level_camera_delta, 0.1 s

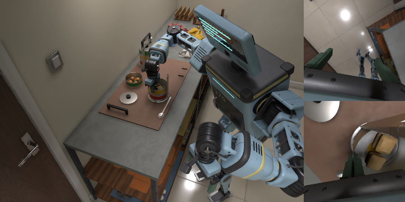R -29 972 1114, 0 100 0, 54 0 84, 3. L 142 719 376, 0 100 0, -40 0 92, 110. Base. Camera 1077, -3 69 72, 100 4 0

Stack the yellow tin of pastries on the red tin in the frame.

R500503500500500500512 L500500500
